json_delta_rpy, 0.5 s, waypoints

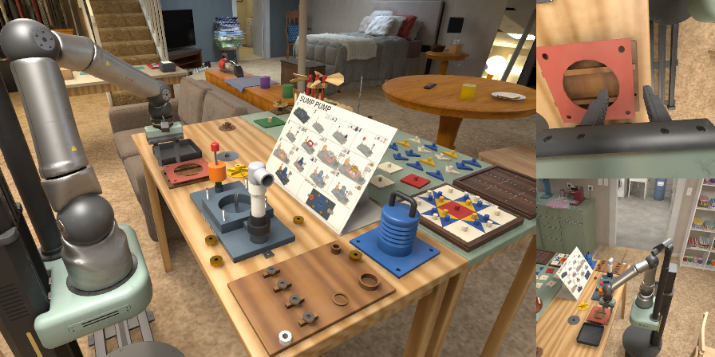R 298 292 75, 0 0 -100, -100 4 0, 48. Base. Camera 105 -766 542, 42 78 -47, 88 -48 -1

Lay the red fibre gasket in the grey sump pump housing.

{"arm": {"position": {"x": -1.0, "y": 5.4, "z": -14.1}, "rotation": {"roll": 0.0, "pitch": -0.1, "yaw": 0.2}}, "base": {"forward": 0.0, "left": 0.1, "turn_left": 0.0}}
